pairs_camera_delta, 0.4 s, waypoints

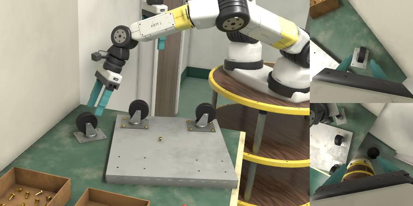R -8 -230 1439, -5 91 40, -49 -37 79, 110. L -206 16 1307, -41 89 19, -46 -38 80, 64. Camera 655, 6 -92 -40

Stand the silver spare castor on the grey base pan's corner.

R: position x=+0 y=+0 z=+0 | L: position x=-20 y=+41 z=+8 rotation rx=-0.1 ry=-0.6 rz=-0.3
